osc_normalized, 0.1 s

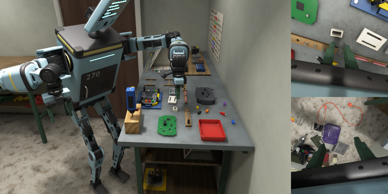R 352 -376 144, 1 0 -100, 17 99 0, 70. L 552 216 92, -1 -1 -100, -71 70 0, 23. Base. Camera 1247 -680 650, -66 61 -44, 70 72 -4

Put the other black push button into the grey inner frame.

[0.000, 0.000, 0.000, 0.000, 0.000, 0.000, -0.27, 0.140, 0.050, 0.004, 0.001, 0.000, 0.019, 0.57, 0.000, 0.000, 0.000]
